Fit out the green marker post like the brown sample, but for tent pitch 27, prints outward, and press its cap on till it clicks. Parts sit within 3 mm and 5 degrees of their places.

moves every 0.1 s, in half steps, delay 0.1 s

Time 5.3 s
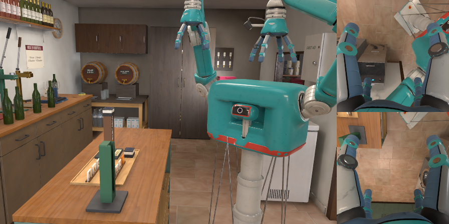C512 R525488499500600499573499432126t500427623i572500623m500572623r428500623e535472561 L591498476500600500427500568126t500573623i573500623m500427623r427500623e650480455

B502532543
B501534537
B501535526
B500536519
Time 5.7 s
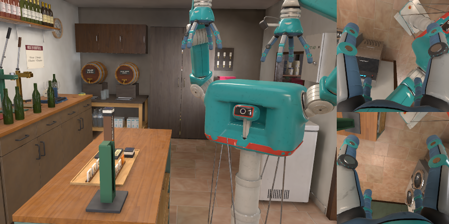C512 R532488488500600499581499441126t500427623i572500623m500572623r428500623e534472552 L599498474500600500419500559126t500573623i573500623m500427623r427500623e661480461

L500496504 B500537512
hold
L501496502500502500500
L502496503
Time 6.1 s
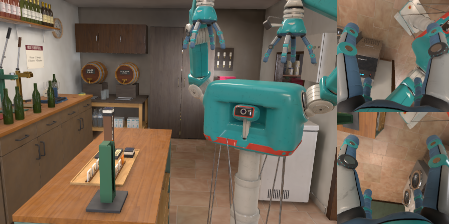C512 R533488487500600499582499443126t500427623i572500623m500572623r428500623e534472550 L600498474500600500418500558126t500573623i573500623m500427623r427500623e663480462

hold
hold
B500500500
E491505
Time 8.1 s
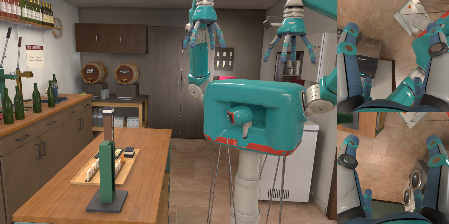C512 R533488487500600499582499443126t500427623i572500623m500572623r428500623e534472550 L600498474500600500418500558126t500573623i573500623m500427623r427500623e662480462

R483516520500518500500t500512500i488500500m500488500r512500500e467480540
R467530538500534500500t500511500i489500500m500489500r511500500e441474565
R455544555500550500500t500509499i490500499m500490499r510500499e421478578
R445556565500560500500t500506500i490500500m500490500r510500500e412488585
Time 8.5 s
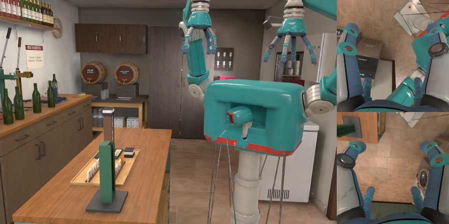C512 R526495494500600499566500425105t500440623i559500624m500559624r441500624e523467562 L600498474500600500418500558126t500573623i573500623m500427623r427500623e662480462

R443560569500566500500t500505500i489500500m500489500r511500500e409502583
R440562571502568498500t500505500i488500500m500488500r512500500e411514579
R440564571502568498500t500506500i489500500m500489500r511500500e414526573
R440564571502568500500t500508500i489500500m500489500r511500500e420534570
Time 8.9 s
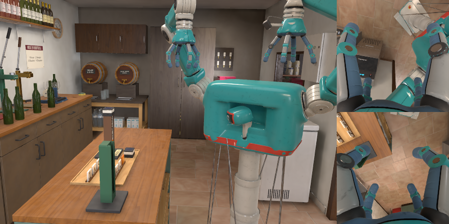C512 R513509509500600500523500403085t500447623i546500623m500546623r454500623e504469580 L600498474500600500418500558126t500573623i573500623m500427623r427500623e663480462

R440562571500568500500t500508500i488500500m500488500r512500500e434534572
R440564571500568500500t500509500i488500500m500488500r512500500e440538573
R442562571502568500500t500508500i488500500m500488500r512500500e448542572
R440562571502568500500t500512500i488500500m500488500r512500500e451548570
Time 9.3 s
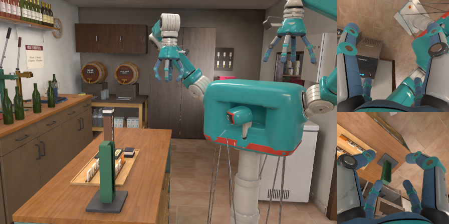C512 R500523524500600500473500404062t500458623i533500624m500533624r467500624e491478596 L600498474500600500418500558126t500573623i573500623m500427623r427500623e662480462

R440562571500568500500t500512500i494500500m500494500r506500500e456550571
R440562571500570500500t500512500i494500500m500494500r506500500e464552572
R440562571500568500500t500505500i497500499m500497499r503500499e467562570
R440562571500568500500t500509497i484500494m500483494r516500494
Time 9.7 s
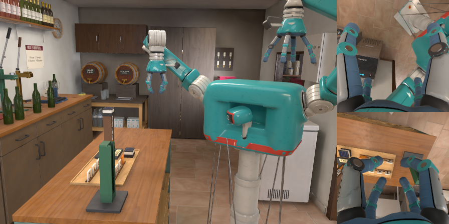C512 R487536539500600500429500429040t500471623i525500623m500525623r475500623e482490611 L600498474500600500418500558126t500573623i573500623m500427623r427500623e663480462

R439562569500568500500t500504500i499500500m500499500r501500500
R441562569502568500500t500508498i491500497m500491497r509500497
R440562571502568500500t500516493i481500490m500482490r519500490
R440562571500568500500t500500501i505500502m500505502r495500502
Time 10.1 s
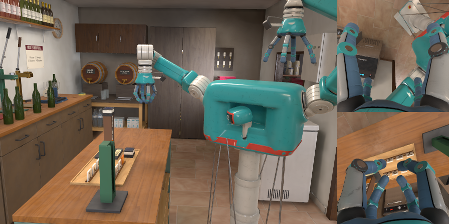C512 R474550554500600500404500473018t500481620i513500619m500513619r487500619e479504626 L600498474500600500418500558126t500573623i573500623m500427623r427500623e662480462

R440564571500568500500i511500504m500511504r489500504
R441564569500568500500
R441562569502568500500
R443564567502568500500
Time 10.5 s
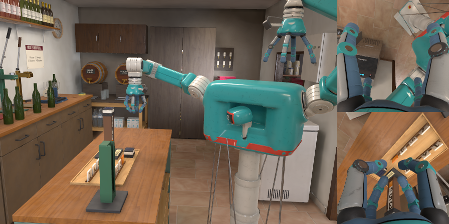C512 R461565569500600500403500523032t500477623i522500623m500522623r478500623e481519638 L600498474500600500418500558126t500573623i573500623m500427623r427500623e662480462

R445568563500568500500e521526537
R452574556500568502500e522514533
R457578551502566502500e515510522
R465586540500546500500e507502509
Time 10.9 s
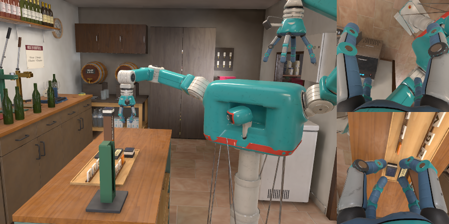C512 R450581581500600500426500568034t500476623i523500623m500523623r477500623e485523645 L600498474500600500418500558126t500573623i573500623m500427623r427500623e663480462

R472594533500524500500e501484496
R479602525e490480483
R486604518500502502500e480484469
R493600509
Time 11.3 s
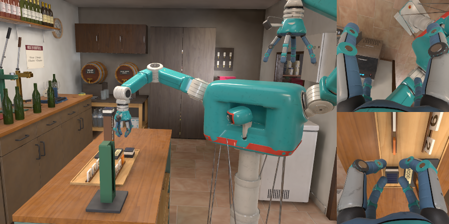C512 R445603587500600500434500575034t500476623i523500623m500523623r477500623e483520642 L600498474500600500418500558126t500573623i573500623m500427623r427500623e662480462

R499592504
R500566502
R500540502
R502516500
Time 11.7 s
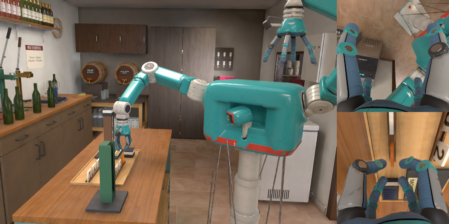C512 R445618587500600500434500575034t500476623i523500623m500523623r477500623e478520635 L600498474500600500418500558126t500573623i573500623m500427623r427500623e662480462

hold
hold
hold
hold
